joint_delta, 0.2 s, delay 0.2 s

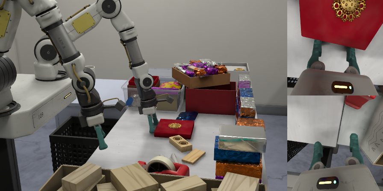R joints 1 15 13 142 -7 12 -4, 350 -109 134, 19 7 -98, 39 -92 1, 72. L joints 21 49 3 115 15 6 -34, 430 287 17, 19 0 -98, 0 -100 0, 65. Torso joints 635. Camera 710 -1063 605, -22 92 -31, 97 22 -2

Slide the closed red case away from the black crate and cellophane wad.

R500500500500500500500500 L441548463374505576539500
